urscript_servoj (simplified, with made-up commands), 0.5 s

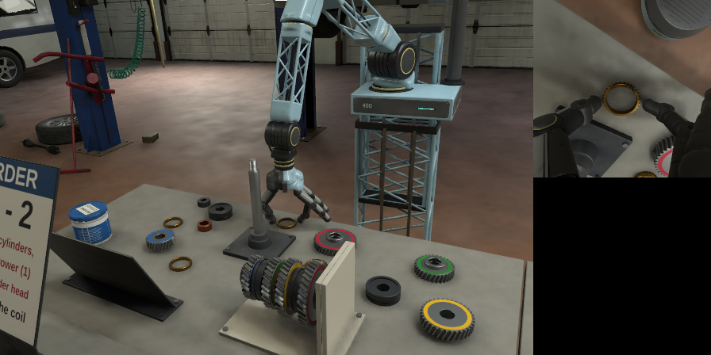R joints 22 49 6 111 -14 21 -120, 638 -180 939, 0 -1 -100, -42 91 -1, 65, tips 0 -45 171, 30 124 157, 0 43 173, -30 125 157. Torso joints 694. Base. Camera 1765 372 1628, -81 -44 -40, -45 89 -7
servoj([0.3851, 0.8502, 0.1059, 1.9377, -0.2457, 0.3615, -2.0915])
rq_move(147)
set_thumb([0.000, -0.045, 0.171])
set_index([0.030, 0.124, 0.157])
set_middle([0.000, 0.043, 0.173])
set_ring([-0.030, 0.125, 0.157])
set_torso([0.694])
set_base([0.000, 0.000, 0.0000])

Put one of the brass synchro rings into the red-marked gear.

servoj([0.3854, 0.8485, 0.1064, 1.9377, -0.2456, 0.3635, -2.0914])
rq_move(162)
set_thumb([0.000, -0.043, 0.167])
set_index([0.030, 0.124, 0.156])
set_middle([0.000, 0.038, 0.164])
set_ring([-0.030, 0.125, 0.158])
